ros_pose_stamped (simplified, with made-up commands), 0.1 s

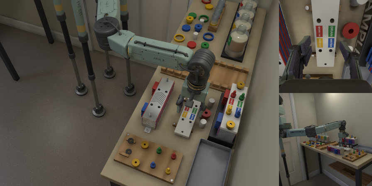R 849 -127 57, 0 0 -100, 90 44 0, 66. Base. Camera 1169 -644 889, -48 40 -78, 65 76 -1
pose: {position: {x: 0.8491, y: -0.1268, z: 0.0569}, orientation: {x: -0.531, y: -0.847, z: 0.000, w: 0.001}}
gripper: {position: 0.0663}
base: {forward: 0.0000, left: 0.0000, turn_left: 0.000}

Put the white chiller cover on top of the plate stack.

pose: {position: {x: 0.8490, y: -0.1268, z: 0.0532}, orientation: {x: -0.528, y: -0.849, z: -0.002, w: 0.001}}
base: {forward: 0.0000, left: -0.0002, turn_left: 0.000}
